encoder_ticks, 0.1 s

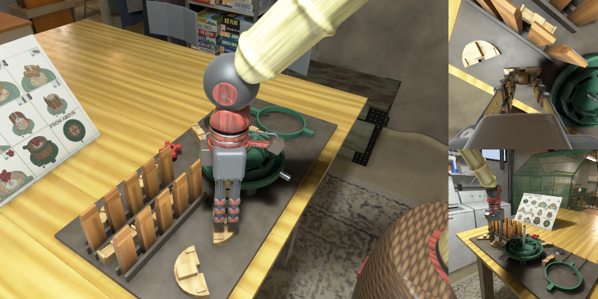R joints -27 4 28 107 0 40 -16, 457 217 65, 0 1 -100, 68 -73 0, 38. Torso joints 272. Camera 196 548 558, 49 -60 -63, -76 -64 2
1744,2096,2364,3266,2053,2507,1862,38,272

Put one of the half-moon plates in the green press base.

1745,2101,2369,3265,2053,2499,1857,38,272
